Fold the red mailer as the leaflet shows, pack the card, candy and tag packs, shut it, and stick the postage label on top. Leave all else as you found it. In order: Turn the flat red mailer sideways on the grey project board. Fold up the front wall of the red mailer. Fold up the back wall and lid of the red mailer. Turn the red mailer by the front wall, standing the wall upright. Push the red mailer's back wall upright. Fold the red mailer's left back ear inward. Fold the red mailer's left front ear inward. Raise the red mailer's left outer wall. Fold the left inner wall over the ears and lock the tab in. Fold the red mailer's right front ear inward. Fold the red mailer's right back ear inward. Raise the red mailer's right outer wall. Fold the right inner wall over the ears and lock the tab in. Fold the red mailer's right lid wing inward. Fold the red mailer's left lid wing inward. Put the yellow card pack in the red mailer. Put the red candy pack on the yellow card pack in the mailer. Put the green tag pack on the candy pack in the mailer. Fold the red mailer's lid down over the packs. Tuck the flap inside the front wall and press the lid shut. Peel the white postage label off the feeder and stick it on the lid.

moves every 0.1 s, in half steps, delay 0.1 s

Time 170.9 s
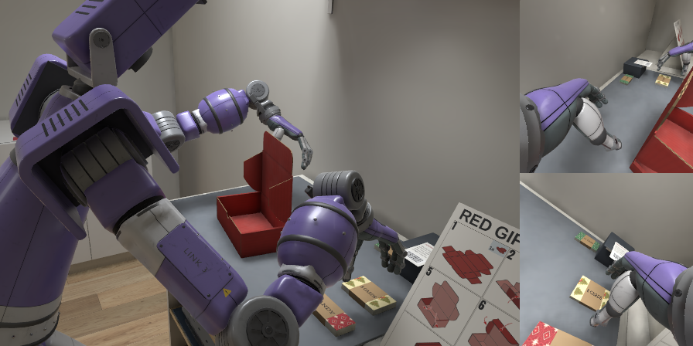C522 R558631445499600500589501546090t515495624i521600626m504599626r487600622e503610373 L524613548493587450401500514076t515499624i521408626m504408625r488407622e439593550

hold
hold
hold
hold
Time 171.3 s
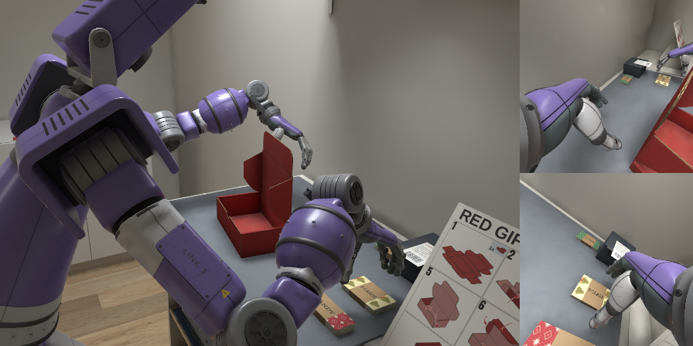C522 R558631445499600500589501546092t515493624i521601626m504600626r487601622e502610373 L524612548493587450401500514076t515499624i521408626m504408625r488407622e439593550

R506522502t500505500i500496500m500496500r500496500
R511542505
R511546505t500504500i500497500r500496500
R509538504t500504500i500497500m500496500r500496500
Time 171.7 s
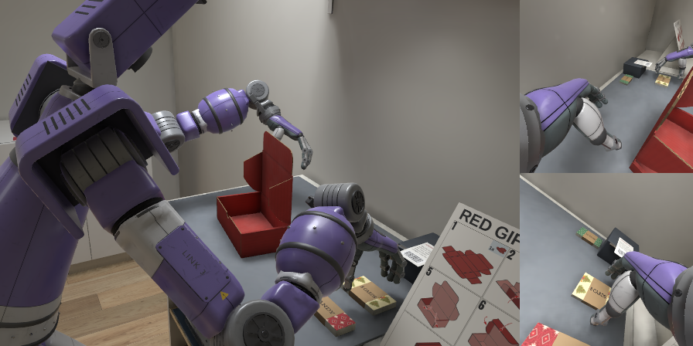C522 R560637446499600500589501546084t515498625i521597626m504597626r487598622e501612373 L524612548493587450401500514076t515499624i521408626m504408625r488407622e439593550

R505536504t500505500i500497500r500496500
R503534502i500497500m500496500r500496500
R503520502t500504500i500497500m500496500r500496500
Rt500504500i500497500m500496500r500495500
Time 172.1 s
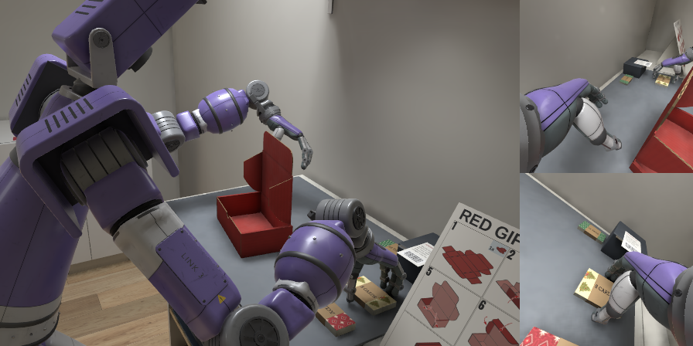C522 R561644446499600500589501546075t515503625i521593626m504593626r487593622e499614374 L524612548493587450401500514076t515499624i521408626m504408625r488407622e439593550

Rt500504500i500497500m500495500r500495500
Rt500504500i500497500m500495500r500495500
Rt500504500i500497500m500495500r500495500
Rt500504500i500497500m500495500r500495500
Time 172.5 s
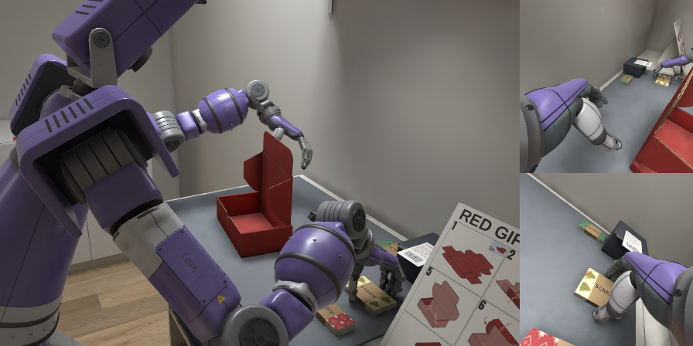C522 R561644446499600500589501546065t515508625i521589626m504586626r487586622e499614374 L524612548493587450401500514076t515499624i521408626m504408625r488407622e439593550

Rt500504500i500497500m500495500r500495500
Rt500504500i500497500m500494500r500495500
Rt500499500i500497500m500499500r501500500
Ri500497500r500501500
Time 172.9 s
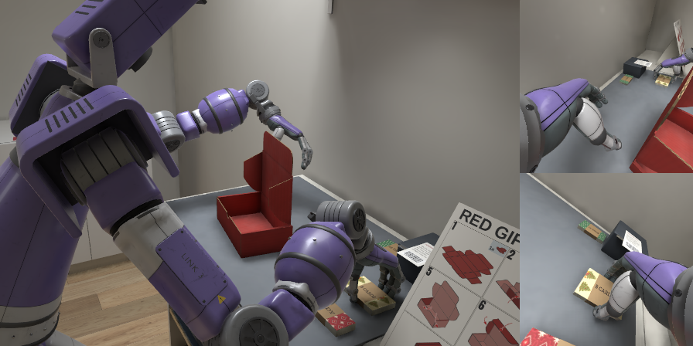C522 R561644446499600500589501546059t516510625i521585626m504582626r487581622e499614374 L524612548493587450401500514076t515499624i521408626m504408625r488407622e439593550

Ri500497500m500501499
Ri500496500
Ri500496500
Ri500501500
Rt500506500i500499500m500499500r500499500
Rt500510500i500497500m500497500
Rt500512499i500494499r500498500
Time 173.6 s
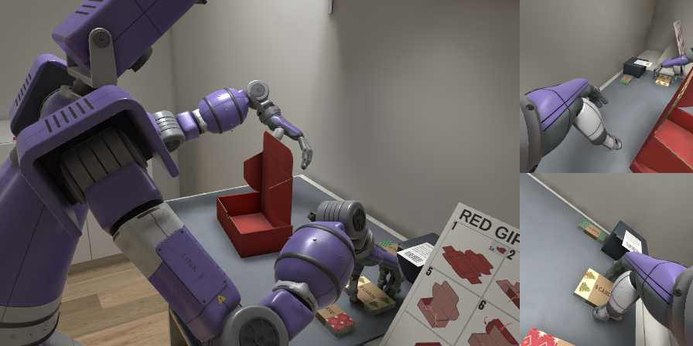C522 R561644446499600500589501546058t515510625i521582626m504582625r487582622e499614374 L524612548493587450401500514076t515499624i521408626m504408625r488407622e439593550

Ri500493499m500496499
Rt500511499i500492499m500495499
Rr500498500
Re513476482
Rt500512499e525452469
Re529442467
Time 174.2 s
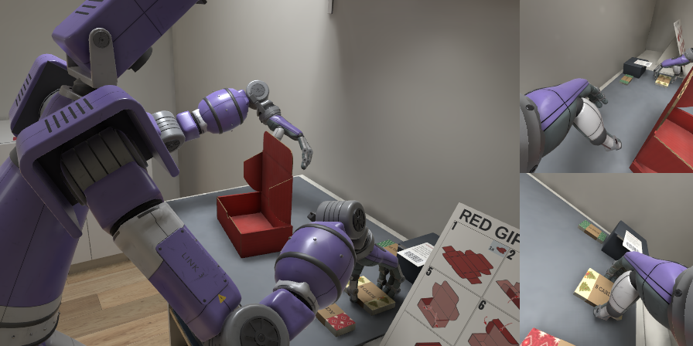C522 R561644446499600500589501546056t515511624i521581625m504581625r487582622e500612373 L524612548493587450401500514076t515499624i521408626m504408625r488407622e439593550

Re527444473
Re526444477
R500500500500498500500e524446480
Re522448486
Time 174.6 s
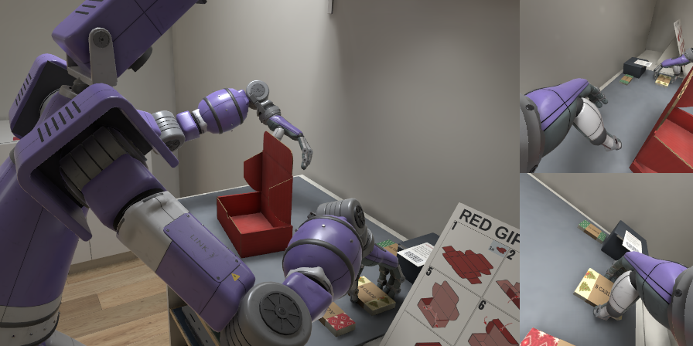C522 R561644446500600499589501546055t516511624i521581625m504581625r487581622e508597366 L524613548493587450401500514076t515499624i521408626m504408625r488407622e439594550

Re520450490
Re517452493
Re516454494
Re517456497
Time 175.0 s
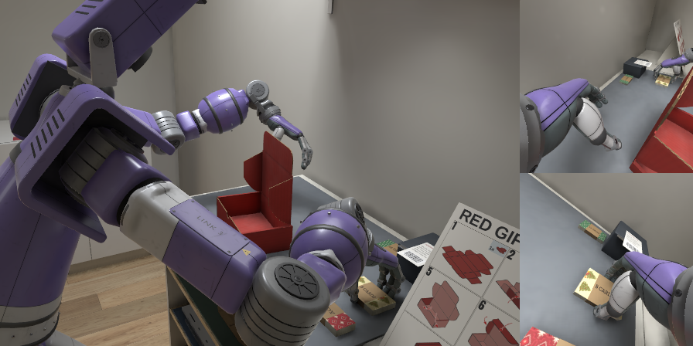C522 R561644446500600499588501547055t516511624i521581625m504581625r487581622e511590365 L524612548493587450401500514076t515499624i521408626m504408625r488407622e439593550

Re516458502
Re512466501
hold
hold
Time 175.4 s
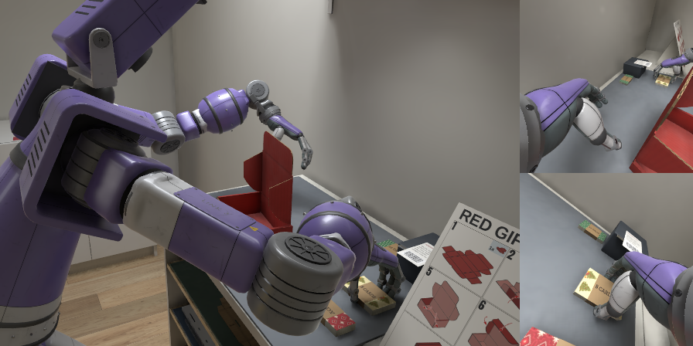C522 R561644446500600499589500547055t516511624i521581625m504581625r487581622e514581365 L524612548493587450401500514076t515499624i521408626m504408625r488407622e439593550

hold
R497476500
R492452501500502500500
R467448511499502502500
